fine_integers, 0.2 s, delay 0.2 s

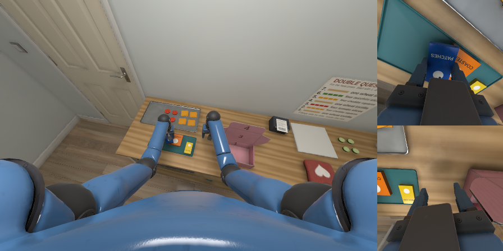R 528 -141 110, 0 0 -100, 0 -100 0, 63. L 553 150 51, 0 0 -100, 18 -98 0, 56. Base. Head 0 57. Camera 100 0 909, 54 0 -84, 0 -100 0
52835,-14122,11046,-31399,-14,56,6254,55259,15014,5084,31270,2802,-35,5640,0,0,0,-19,9963

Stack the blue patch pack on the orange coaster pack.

52830,-14125,11046,-31397,-15,55,6253,54852,11581,5104,31249,-2222,-44,5085,0,14,2,-25,9963
